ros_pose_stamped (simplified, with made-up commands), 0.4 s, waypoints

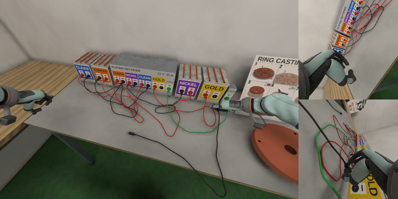R 553 -343 54, 47 7 -88, 25 95 21, 2, tips 14 28 91, 17 48 91, 5 38 52. L 473 414 162, 11 28 -96, -93 36 0, 8, tips 15 -25 90, 15 -55 91, 6 -36 62. Base. Head 0 34. Camera 184 0 506, 70 0 -72, 0 -100 0
right_pose: {position: {x: 0.5529, y: -0.3428, z: 0.0545}, orientation: {x: 0.147, y: 0.959, z: 0.074, w: 0.232}}
right_gripper: {position: 0.0025}
right_thumb: {thumb_x: 0.0140, thumb_y: 0.0281, thumb_z: 0.0906}
right_index: {index_x: 0.0166, index_y: 0.0480, index_z: 0.0912}
right_middle: {middle_x: 0.0053, middle_y: 0.0383, middle_z: 0.0519}
left_pose: {position: {x: 0.4729, y: 0.4137, z: 0.1615}, orientation: {x: -0.558, y: 0.816, z: 0.084, w: 0.123}}
left_gripper: {position: 0.0082}
left_thumb: {thumb_x: 0.0146, thumb_y: -0.0246, thumb_z: 0.0903}
left_index: {index_x: 0.0145, index_y: -0.0548, index_z: 0.0915}
left_middle: {middle_x: 0.0057, middle_y: -0.0360, middle_z: 0.0619}
base: {forward: 0.0000, left: 0.0000, turn_left: 0.000}
head: {pan: 0.000, tilt: 0.600}

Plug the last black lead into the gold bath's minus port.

right_pose: {position: {x: 0.5737, y: -0.3486, z: 0.0517}, orientation: {x: 0.150, y: 0.961, z: 0.074, w: 0.219}}
right_gripper: {position: 0.0000}
right_thumb: {thumb_x: 0.0150, thumb_y: 0.0351, thumb_z: 0.0876}
right_index: {index_x: 0.0169, index_y: 0.0405, index_z: 0.0868}
right_middle: {middle_x: 0.0053, middle_y: 0.0383, middle_z: 0.0520}
left_pose: {position: {x: 0.4728, y: 0.4138, z: 0.1615}, orientation: {x: -0.558, y: 0.816, z: 0.084, w: 0.123}}
left_gripper: {position: 0.0081}
left_thumb: {thumb_x: 0.0148, thumb_y: -0.0242, thumb_z: 0.0902}
left_index: {index_x: 0.0144, index_y: -0.0549, index_z: 0.0916}
left_middle: {middle_x: 0.0057, middle_y: -0.0360, middle_z: 0.0620}
base: {forward: 0.0001, left: 0.0000, turn_left: 0.000}
